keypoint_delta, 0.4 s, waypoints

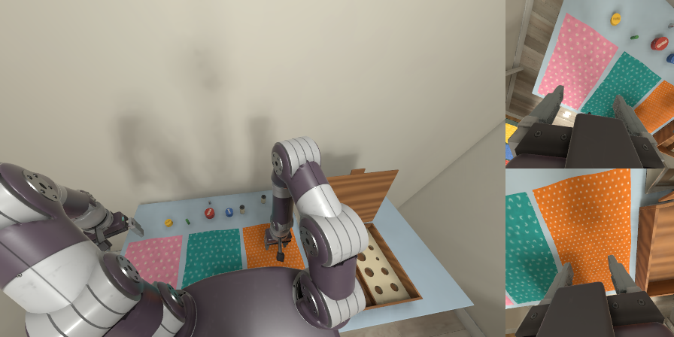R 100 753 263, 1 100 -1, 99 0 14, 67. L -448 599 227, 0 100 0, 89 0 46, 94. Base. Camera 932, 0 72 69, 100 0 0

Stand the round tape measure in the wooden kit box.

R500500498499499503499500502 L500500499501500501501500501 B500524501
